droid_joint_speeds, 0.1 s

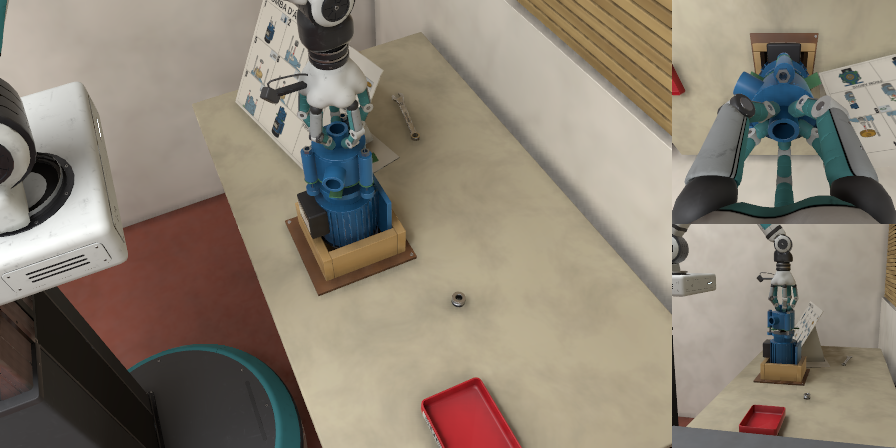R joints -7 24 118 0 39 -30, 521 55 297, 0 0 -100, 80 59 0, 29, tips 0 -22 146, 21 -6 146, 13 18 146, -13 19 146, -21 -7 146. Torso joints 808. Base. Camera 305 -639 973, 17 60 -78, 93 -36 -8

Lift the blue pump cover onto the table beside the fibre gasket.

[0.00, -0.25, -0.04, 0.00, 0.28, 0.00, 0.91, 0.000, 0.000, 0.000, 0.000, 0.020, -0.010, 0.000, 0.000, 0.000, 0.019, 0.019, 0.000, 0.000, 0.000, 0.000, 0.000, 0.000, 0.000, 0.00]
